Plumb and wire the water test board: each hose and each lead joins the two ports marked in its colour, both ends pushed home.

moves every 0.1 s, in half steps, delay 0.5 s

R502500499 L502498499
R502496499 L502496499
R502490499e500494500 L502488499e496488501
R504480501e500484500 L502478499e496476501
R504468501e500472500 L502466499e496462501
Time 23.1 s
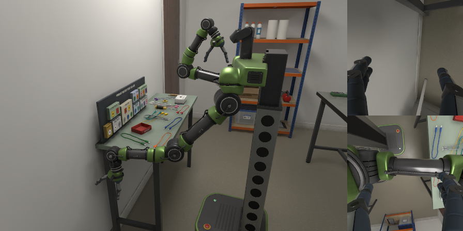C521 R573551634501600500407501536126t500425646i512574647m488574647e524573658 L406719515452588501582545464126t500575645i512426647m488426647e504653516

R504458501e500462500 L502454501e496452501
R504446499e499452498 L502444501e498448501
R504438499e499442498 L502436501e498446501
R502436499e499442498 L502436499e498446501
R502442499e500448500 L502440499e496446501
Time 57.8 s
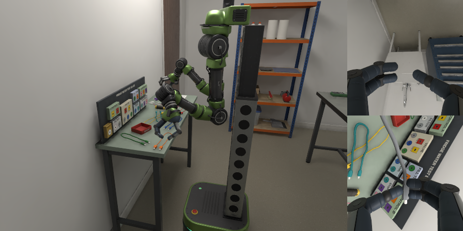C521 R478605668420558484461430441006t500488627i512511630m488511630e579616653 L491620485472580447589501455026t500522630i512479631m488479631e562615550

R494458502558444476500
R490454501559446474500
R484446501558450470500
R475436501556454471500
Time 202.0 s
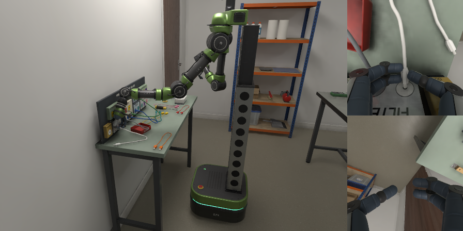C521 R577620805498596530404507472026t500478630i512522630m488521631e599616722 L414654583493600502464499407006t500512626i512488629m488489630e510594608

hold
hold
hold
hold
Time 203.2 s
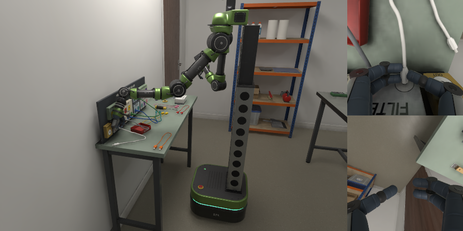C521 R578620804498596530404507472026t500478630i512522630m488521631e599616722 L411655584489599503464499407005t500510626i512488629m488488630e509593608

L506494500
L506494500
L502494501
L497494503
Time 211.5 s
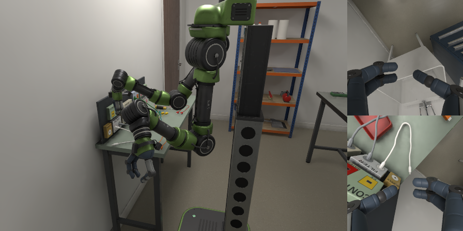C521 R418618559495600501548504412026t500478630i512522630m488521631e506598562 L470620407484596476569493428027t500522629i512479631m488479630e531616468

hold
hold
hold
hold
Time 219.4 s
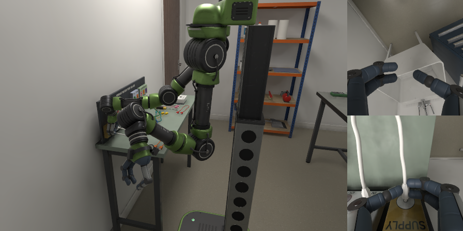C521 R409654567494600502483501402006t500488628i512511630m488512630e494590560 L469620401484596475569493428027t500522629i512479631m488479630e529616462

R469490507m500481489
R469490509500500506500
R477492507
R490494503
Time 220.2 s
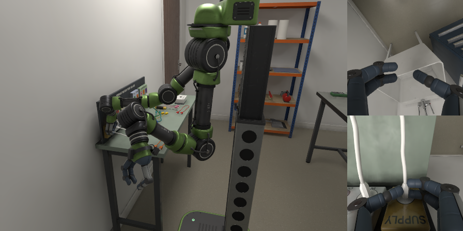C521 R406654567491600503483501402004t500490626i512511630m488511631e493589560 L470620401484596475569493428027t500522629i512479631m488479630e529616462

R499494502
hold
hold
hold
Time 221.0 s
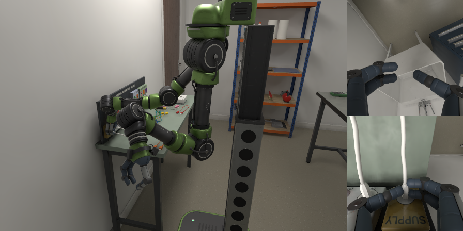C521 R407654567490599502483501402004t500490626i512511630m488511631e495591560 L469620401484596475569493428027t500522629i512479631m488479630e529616462

Rt500490503i500509501m500508500
Rt500488503i500510501m500510500
R504492501t500489503i500510501m500510500
R511472503t500496501i500504500m500507500
R521448506500504500500i500501500m500503500
R533420519501516502500m500499500
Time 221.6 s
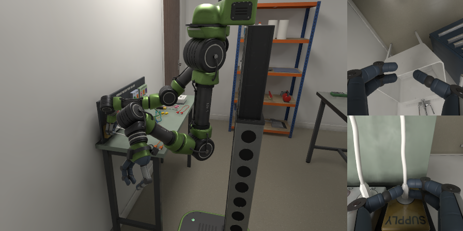C521 R406654567490599503483501402008t500488626i512512629m488513630e495590560 L469620401484596475569493428027t500522629i512479631m488479630e529616462

R546404534500528506500
R551404545502528520500
R555414552504522534500
R569426563506524546500
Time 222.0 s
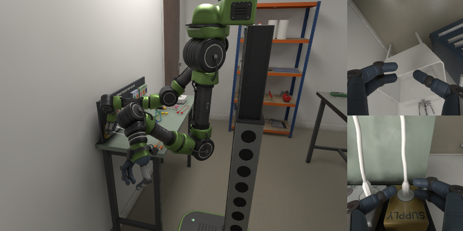C521 R407650567489599503482501402028t500477629i512522630m488523630e496592561 L469620401484596475569493428027t500522629i512479631m488479630e529616462

R584434577506532555500
R594452591501544558500
R598470596494556558500
R593486593486562557500
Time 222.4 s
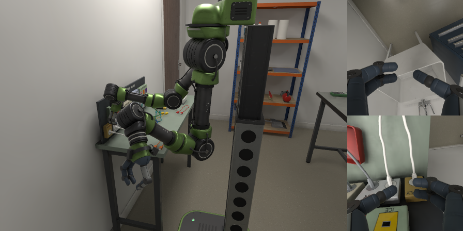C521 R413636573483598505469500405027t500477629i512521630m488522630e501596562 L469620401484596475569493428027t500522629i512479631m488479630e529616462

R585496583479564554500
R574500574472564552500
R568502565467562550500
R559500557462562547500
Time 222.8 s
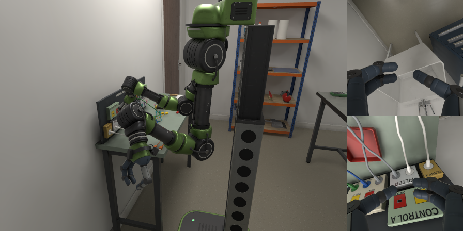C521 R428625588451586515449486415027t500477629i512521630m488522630e525610568 L469620401484596475569493428027t500522629i512479631m488479630e529616462

R553500551459562546500
R547500546456562542500
R544502543453562539500
R541500540450560536500
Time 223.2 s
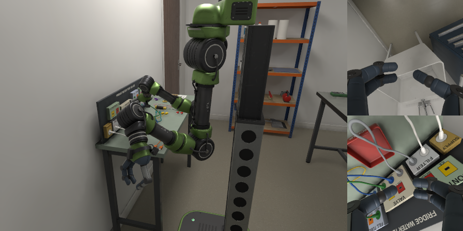C521 R440625601435572524432459439027t500477629i512521630m488522630e540614570 L469620402484596475569493428027t500522629i512479631m488479630e529616462

R539500539448560534500
R536498537447560533500
R533498534448558528500
R523498522462540520500
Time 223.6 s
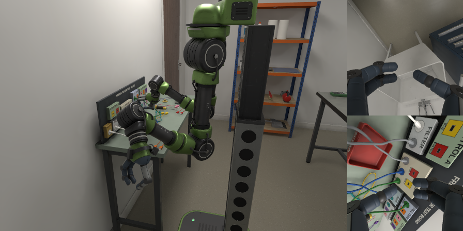C521 R449625611428560534433428485027t500477629i512521630m488522630e553616571 L469620401484596475569493428027t500522629i512479631m488479630e529616462

hold
R506500505
R502500501498502501500
hold
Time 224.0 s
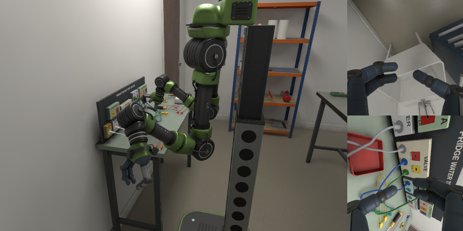C521 R455625617430558542451419531027t500477629i512521630m488522630e557616570 L469620402484596475569493428027t500522629i512479631m488479630e529616462

hold
hold
hold
hold
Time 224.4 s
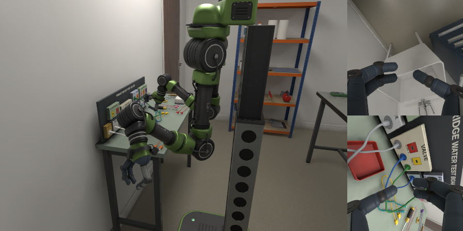C521 R457625619431559543458420542027t500477629i512521630m488522630e558616570 L469620402484596475569493428027t500522629i512479631m488479630e529616462

R502498499
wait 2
R514498511481520508500
R523498522461540516500
R533498532446554520500
R534498536441558520500
R537498539440560516500
R537498541439560512500
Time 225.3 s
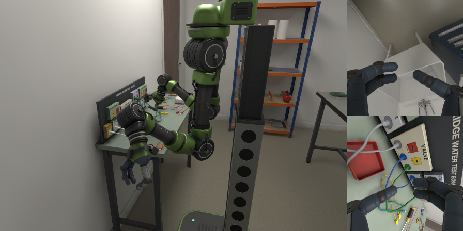C521 R457625619432559543460421545027t500477629i512521630m488522630e558616570 L469620401484596475569493428027t500522629i512479631m488479630e529616462

R540498542438560510500
R541496546437560506500
R547496551437560504500
R550496556437560500500
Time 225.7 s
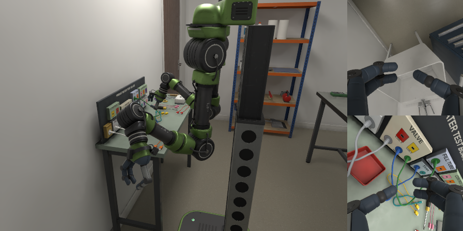C521 R462624624438565544485435575027t500477629i512521630m488522630e557616570 L469620402484596475569493428027t500522629i512479631m488479630e529616462

R556498562441562497500
R562498569444566494500
R569498575447568489500
R572498581450570486500
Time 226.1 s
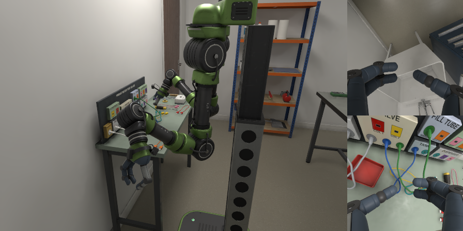C521 R469624631450578537518467593027t500477629i512521630m488522630e555616573 L469620402484596475569493428027t500522629i512479631m488479630e529616462

R578496585453570483500
R581498590456572480500
R587500595461574474500
R590506598462574472500
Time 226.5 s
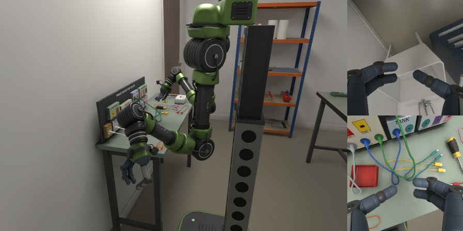C521 R478625642463590524553499585027t500477629i512521630m488522630e551615580 L469620402484596475569493428027t500522629i512479631m488479630e529616462

R590524598464572469500
R587546595466570470500
R578574585477574480500
R570598573488578489500
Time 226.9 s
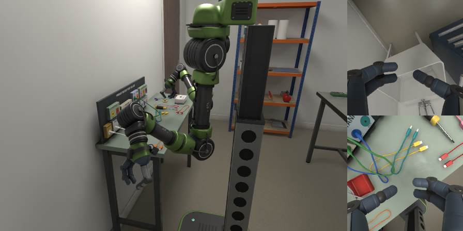C521 R492625657480598509583512554027t500477629i512521630m488522630e549613591 L469620402484596475569493428027t500522629i512479631m488479630e529616462

R562616561497576497500
R554620548502568499500
R538608535504546499500
R522586518504524499500
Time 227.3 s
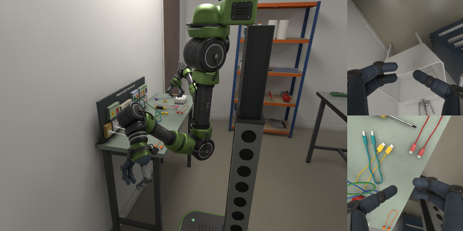C521 R507630674498600491599503512027t500477629i512521630m488522630e548609604 L469620402484596475569493428027t500522629i512479631m488479630e529616462

R511554507
R504526501
hold
R501500498502500499500
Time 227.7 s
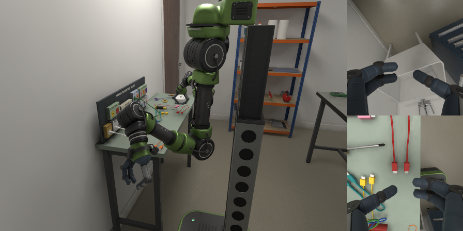C521 R517649684496599488595500469027t500477629i512521630m488522630e552610603 L469620402484596475569493428027t500522629i512479631m488479630e529616462

hold
hold
R503516495
R506532492
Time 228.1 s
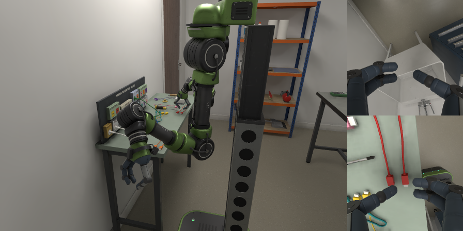C521 R519658686496599489593500463027t500477629i512521630m488522630e553610601 L469620402484596475569493428027t500522629i512479631m488479630e529616462

R506542492
R505538494
R499530498
R496522501
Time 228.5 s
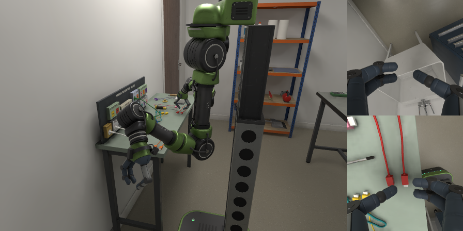C521 R519659686496599490593500463027t500477629i512521630m488522630e553611601 L469620402484596475569493428027t500522629i512479631m488479630e529616462

R494516502
R494512502
R498508499
hold
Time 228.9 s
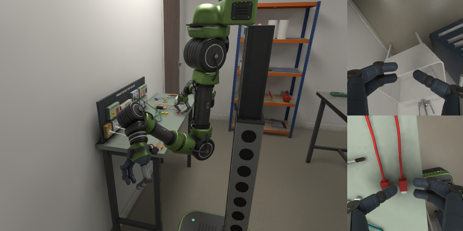C521 R520666685496599489593500462027t500477629i512521630m488522630e553611600 L469620402484596475569493428027t500522629i512479631m488479630e529616462

hold
hold
hold
Rt500503501i500496501m500496501
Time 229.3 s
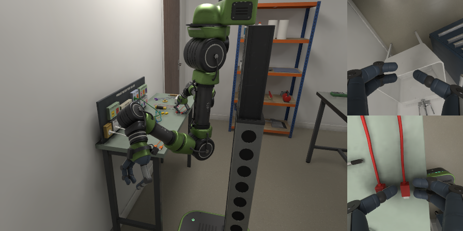C521 R519668686496599490593500462026t500478629i512521630m488522630e553611600 L469620402484596475569493428027t500522629i512479631m488479630e529616462

Rt500507501i500493501m500492501
Rt500505498i500497499m500497499
Rt500510495i500493497m500493497
R502502499t500512493i500490495m500491495
hold
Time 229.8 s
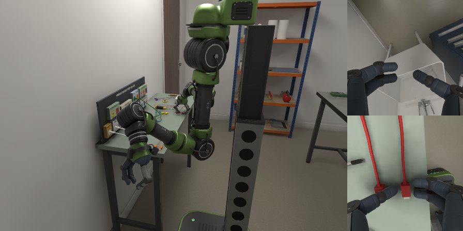C521 R518668686496599490593500462025t500479629i512521630m488521630e553611600 L469620402484596475569493428027t500522629i512479631m488479630e529616462

Rt500505498i500494498m500495498
hold
R502496499
R502484499
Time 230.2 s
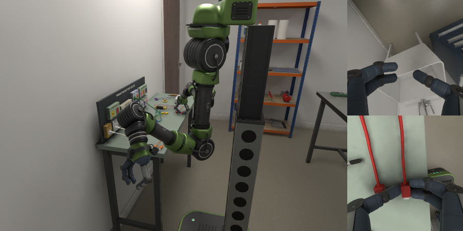C521 R518669686496599490593500463011t500487627i512515629m488515629e553611600 L469620402484596475569493428027t500522629i512479631m488479630e529616462

R502464499
R501432498
R501408498
R501424498
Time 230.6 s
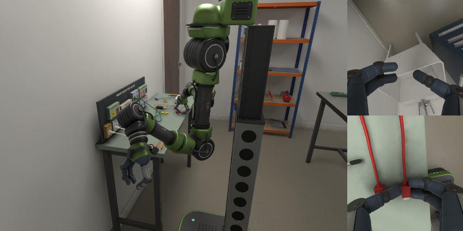C521 R518669686496599490593500463011t500487627i512515629m488515629e553611600 L469620402484596475569493428027t500522629i512479631m488479630e529616462

hold
R501486498m500494498
hold
hold
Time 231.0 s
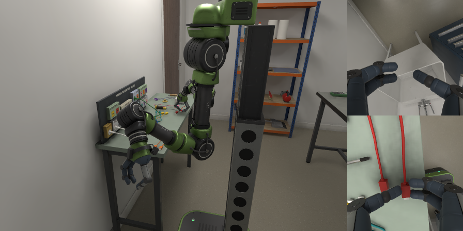C521 R518659686496599490593500463011t500487627i512515630m488515629e553611600 L469620402484596475569493428027t500522629i512479631m488479630e529616462

hold
hold
hold
R501498498
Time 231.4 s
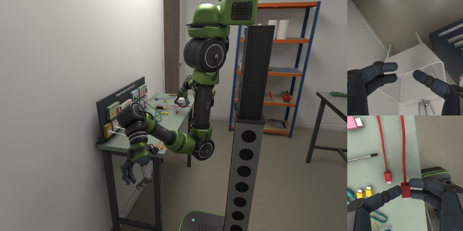C521 R518654686496599490593500462011t500487627i512515630m488515630e553611601 L469620402484596475569493428027t500522629i512479631m488479630e529616462

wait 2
R501472498
R501444498502500499500
R502414499512490498500
R503400497524478495500
R503410497537462491500
R503428495546448486500i500493497m500494497
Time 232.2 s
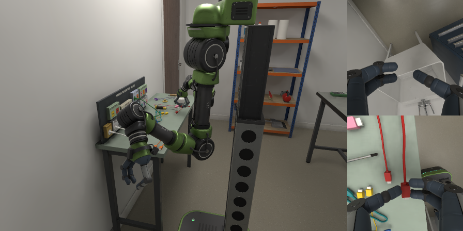C521 R518653686496599489593500463011t500487627i512515630m488514630e553610601 L469620402484596475569493428027t500522629i512479631m488479630e529616462

R503446495554440484500t500507497m500493497
R501456496555436481500t500505498i500494497m500495497
R503464495554436480500
R503466495554434480500
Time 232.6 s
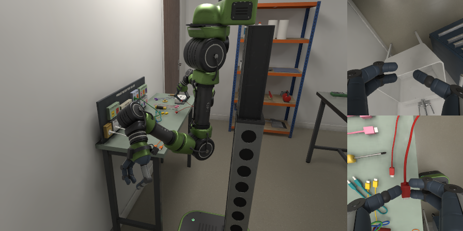C521 R519638686499600501596502473011t500487627i512515630m488514630e552611601 L469620402484596475569493428027t500522629i512479631m488479630e529616462

R503468495552434478500t500506497
R503470495552434478500
R505472496551434476500
R506474498549436477500
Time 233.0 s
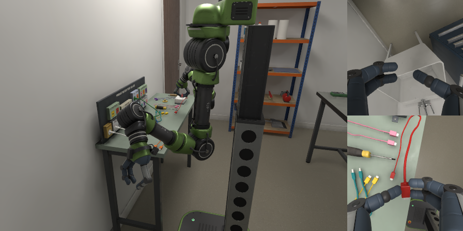C521 R519630686503594534599494509011t500486628i512514630m488514630e553613593 L469620402484596475569493428027t500522629i512479631m488479630e529616462

R506474498547438475500
R506474498547438475500
R506476498545438476500
R506476498544438474500
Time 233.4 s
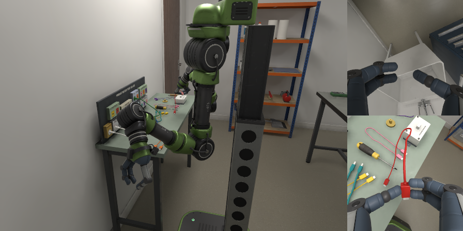C521 R519624686495579561587473542011t500486628i512514630m488514630e555615585 L469620402484596475569493428027t500522629i512479631m488479630e529616462

R506476500544440474500
R504478501543440475500
R505478503543442475500
R505476503543440475500
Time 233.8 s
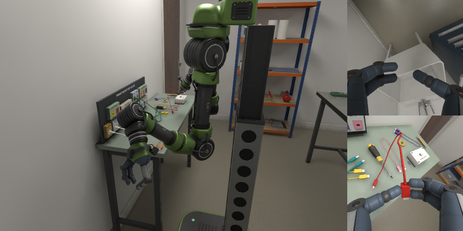C521 R519620687479561576562448559011t500486628i512514630m488514630e557616579 L469620402484596475569493428027t500522629i512479631m488479630e529616462

R507476502542440473500
R507476502542440473500
R505476503540440473500
R505478503539438471500
